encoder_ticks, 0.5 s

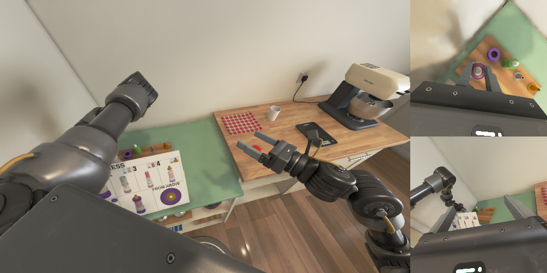R joints 34 31 -33 139 -43 -26 -87, 444 -13 1288, 42 90 -7, 84 -42 -33, 110. L joints 89 13 121 112 44 -36 38, 348 645 1013, 22 43 -88, 89 -45 0, 29. Torso joints 922. Camera 125 27 1617, 63 23 -74, 34 -94 0
2437,2398,1677,3625,1559,1758,1059,110,3059,2194,3428,3328,2546,1636,2483,29,922

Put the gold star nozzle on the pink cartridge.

2440,2399,1677,3627,1558,1756,1064,110,3096,2212,3416,3350,2585,1641,2389,32,921
